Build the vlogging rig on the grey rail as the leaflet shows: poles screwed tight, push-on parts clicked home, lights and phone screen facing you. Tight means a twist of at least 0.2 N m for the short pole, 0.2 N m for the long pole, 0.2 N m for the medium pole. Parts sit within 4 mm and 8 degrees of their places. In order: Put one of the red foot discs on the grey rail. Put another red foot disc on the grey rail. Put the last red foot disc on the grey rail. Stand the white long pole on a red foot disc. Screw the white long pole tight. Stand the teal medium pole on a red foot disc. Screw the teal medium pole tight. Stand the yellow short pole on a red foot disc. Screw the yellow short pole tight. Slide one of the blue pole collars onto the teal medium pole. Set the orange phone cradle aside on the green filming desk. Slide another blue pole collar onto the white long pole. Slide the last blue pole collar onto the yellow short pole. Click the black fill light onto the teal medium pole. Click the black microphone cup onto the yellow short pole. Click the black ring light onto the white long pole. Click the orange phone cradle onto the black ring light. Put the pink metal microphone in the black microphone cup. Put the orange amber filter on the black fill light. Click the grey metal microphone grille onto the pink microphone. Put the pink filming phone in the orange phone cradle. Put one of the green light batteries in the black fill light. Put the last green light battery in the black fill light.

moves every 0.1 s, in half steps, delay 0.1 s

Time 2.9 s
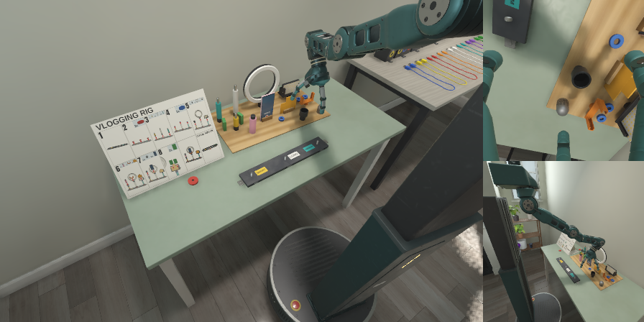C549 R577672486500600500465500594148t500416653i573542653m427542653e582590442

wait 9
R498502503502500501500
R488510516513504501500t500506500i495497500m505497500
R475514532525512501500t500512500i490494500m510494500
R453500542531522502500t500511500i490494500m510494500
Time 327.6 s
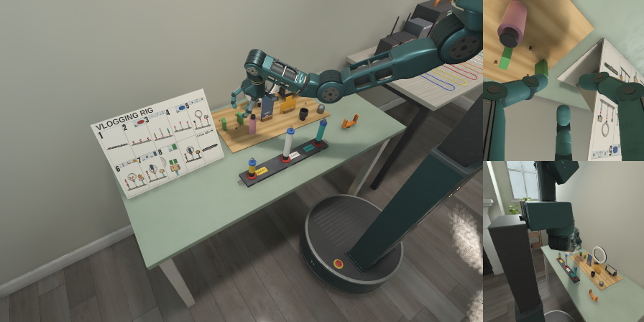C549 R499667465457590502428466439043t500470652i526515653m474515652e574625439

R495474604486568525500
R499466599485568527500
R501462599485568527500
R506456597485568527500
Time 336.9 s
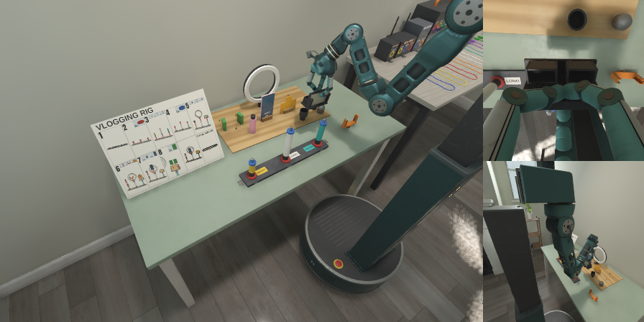C549 R578655478500600500600500502006t500495648i506503649m481511652e629641442

R500460500e499460502
R500458500e499460502
R500460500e500460500
R500460500e500460500
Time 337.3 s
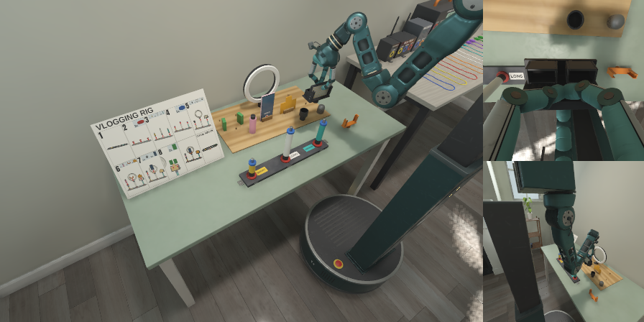C549 R578646478500600500600500502006t500495648i506503649m481511652e629632442

R501462498e500460500
R501462498e500460500
R500462500e500460500
R500466500e503460497
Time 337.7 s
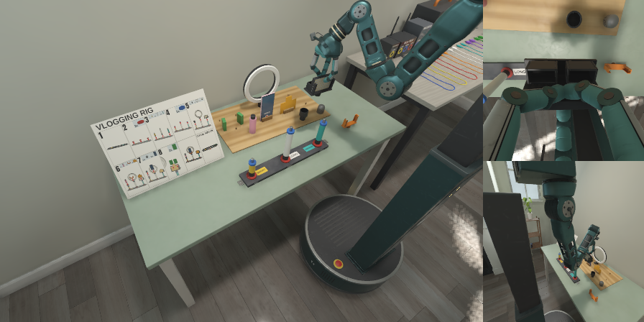C549 R578638478500600500600500502006t500495648i506503649m481511652e630624442

R500478500e505466494
R500490500e504482495
hold
hold
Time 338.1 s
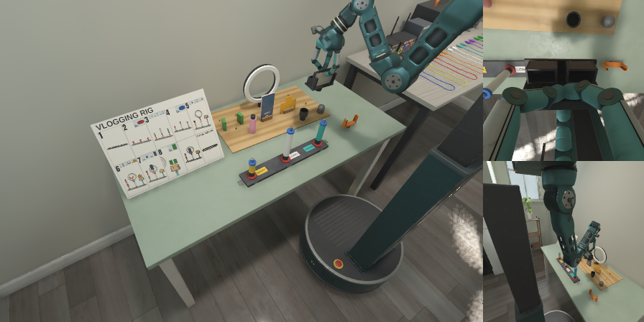C549 R578633478500600500600500502006t500495648i506503649m481511652e630617441

hold
hold
R506506478498498499500
R511516451498498496500
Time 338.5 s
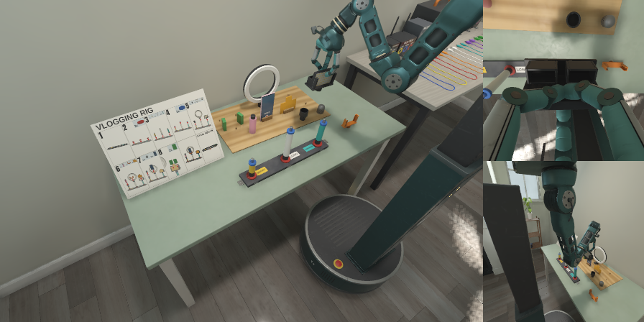C549 R578633478500600500600500502006t500495648i506503649m481511652e630617441

R516526427498496493500
R518534415498496490500
R516542421497496492500
R513544440497498495500
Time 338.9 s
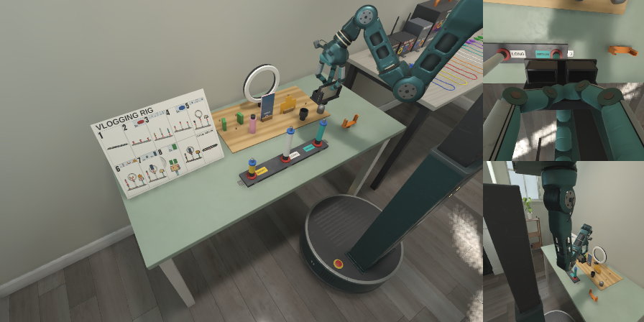C549 R582640461506600499600494505006t500495648i506503649m481511652e637619432

R508540467498500496500
R502534489
R501520498
R500506500
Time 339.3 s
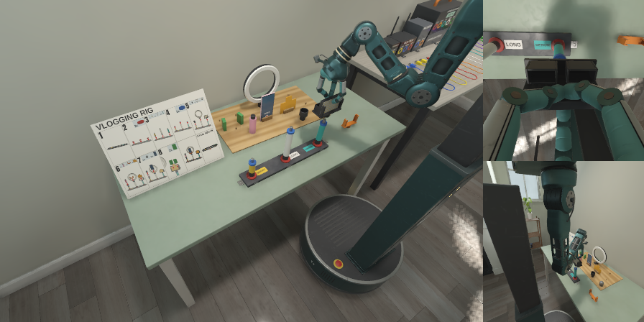C549 R583648455509600498599491506006t500495648i506503649m481511652e644620426

hold
hold
R499506502
R499514502498498499500
R502514501
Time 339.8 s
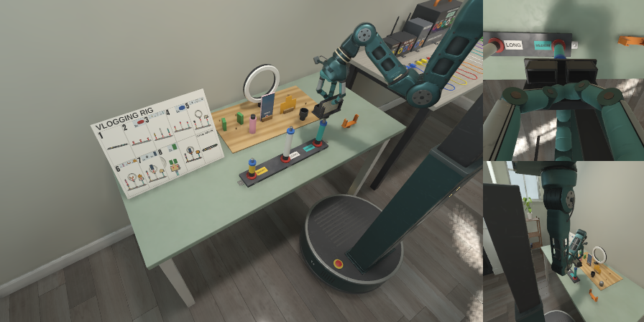C549 R583649455509600498599491506006t500495648i506503649m481511652e645620425

R500512500
R500514500
R500516500
R500518500
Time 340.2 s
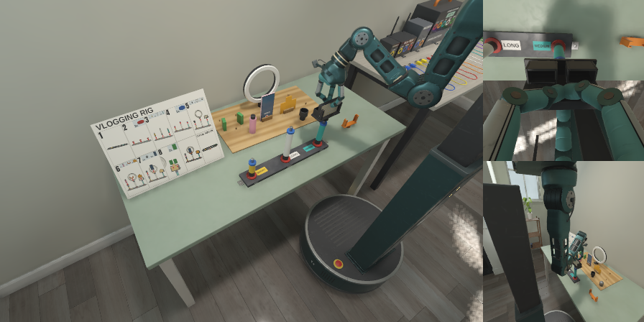C549 R583652455510600497599491507006t500495648i506503649m481511652e646620425

R500518500
R500512500
hold
hold
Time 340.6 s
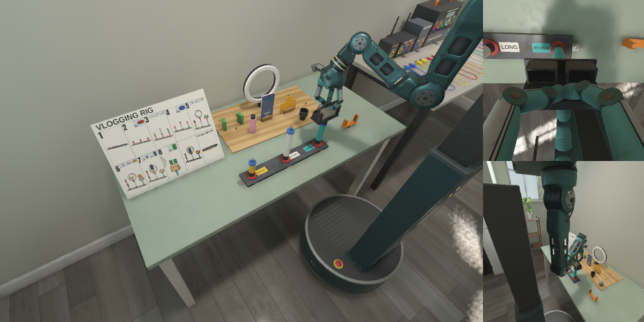C549 R583656455510600497599491507006t500495648i506503649m481511652e647620424

R500508500
R500514500
R500520500
R500528500
